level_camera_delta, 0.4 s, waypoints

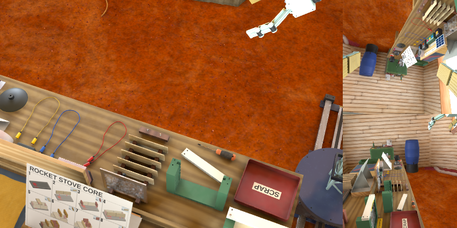R 292 1141 1189, -79 60 9, -14 -2 -99, 176. Base. Camera 1822, 0 84 55, 100 0 0

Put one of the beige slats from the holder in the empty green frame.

R441553472468526498460 B500500500
